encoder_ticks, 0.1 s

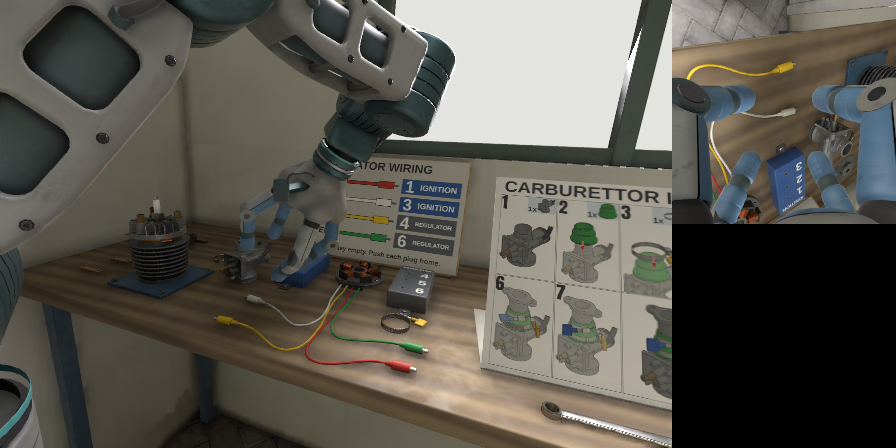R joints 70 -49 32 83 -76 60 -4, 493 -87 144, -7 54 -84, 63 68 39, 74, tips 0 -47 158, 46 0 158, 0 46 158, -46 0 158. Torso joints 532. Base. Camera 119 -434 316, 81 53 -25, 55 -83 4
2842,1492,2412,2991,1183,2732,2006,74,0,-47,158,46,0,158,0,46,158,-46,0,158,532,0,0,2048

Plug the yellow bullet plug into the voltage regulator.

2851,1480,2448,3002,1190,2713,1965,63,0,-41,158,41,0,158,0,41,158,-41,0,158,532,0,0,2048
